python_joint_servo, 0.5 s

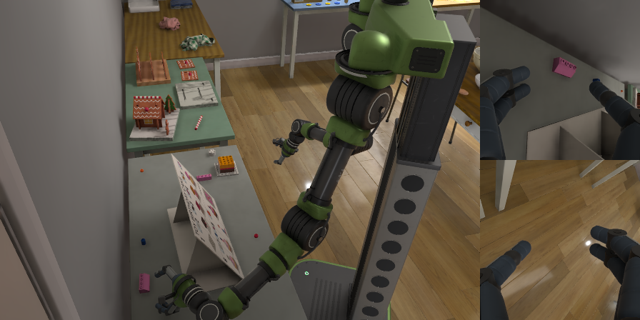R joints 45 -12 88 24 -67 18, 391 -475 688, 50 -50 -71, 0 -82 58, 71, tips 0 -44 145, 12 44 146, -12 44 146. L joints 55 17 58 91 -90 51, 545 510 827, 78 -22 -58, 35 -61 71, 70, tips 0 44 144, 12 -43 146, -12 -43 146. Torso joints 639. Base. Camera 115 1151 1843, 23 -78 -59, -96 -28 0
right.servo_j([0.792, -0.209, 1.534, 0.418, -1.177, 0.321])
right.gripper.move(0.071)
right.move_thumb(0.000, -0.044, 0.145)
right.move_index(0.012, 0.044, 0.146)
right.move_middle(-0.012, 0.044, 0.146)
left.servo_j([0.967, 0.289, 1.019, 1.583, -1.568, 0.889])
left.gripper.move(0.070)
left.move_thumb(0.000, 0.044, 0.144)
left.move_index(0.012, -0.043, 0.146)
left.move_middle(-0.012, -0.043, 0.146)
torso.move(0.639)
base.move(0.000, 0.000, 0.000)

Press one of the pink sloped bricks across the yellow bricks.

right.servo_j([0.794, -0.210, 1.535, 0.419, -1.177, 0.319])
right.gripper.move(0.070)
right.move_index(0.012, 0.044, 0.147)
left.servo_j([0.717, 0.382, 0.869, 1.667, -1.331, 0.817])
left.gripper.move(0.071)
left.move_middle(-0.012, -0.043, 0.145)
